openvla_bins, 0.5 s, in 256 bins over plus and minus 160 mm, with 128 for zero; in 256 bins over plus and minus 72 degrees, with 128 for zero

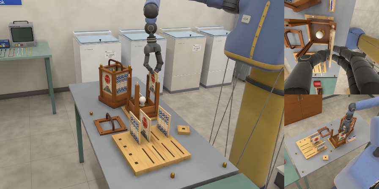R 75 -152 1572, 9 95 29, 91 -19 36, 2, tips 0 -14 177, 15 11 178, -15 9 178. Base. Camera 1620, 4 -91 -42

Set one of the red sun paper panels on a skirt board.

126 165 144 128 128 128 0 128 127 128 128 128 128 128 128 128 128 128 128
